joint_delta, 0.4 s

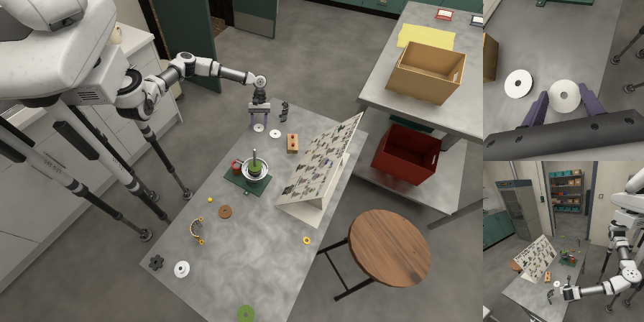R joints -74 81 104 81 58 75 95, 709 170 17, -4 -62 -79, -100 6 0, 55. Torso joints 678. Base. Camera 646 -635 928, -3 54 -84, 100 -2 -5

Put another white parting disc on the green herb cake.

R483542473581484485420494 B500500500
